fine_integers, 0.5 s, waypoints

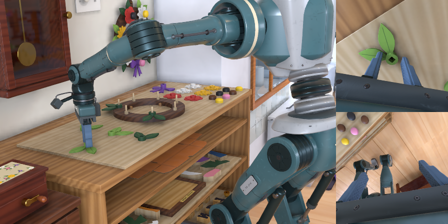R 329 -255 273, 0 0 -100, 0 -100 0, 110. L 286 599 29, 0 0 -100, 96 -27 0, 40. Base. Camera -933 1121 492, 80 -54 -28, -57 -82 -4
32860,-25540,27274,-31408,-6,4,11000,28565,59865,2879,25062,18928,23,4041,0,0,0

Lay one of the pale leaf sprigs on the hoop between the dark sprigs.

32853,-25544,27273,-31407,-1,2,11000,28626,59884,2611,25061,18923,42,41,-3,-1,0
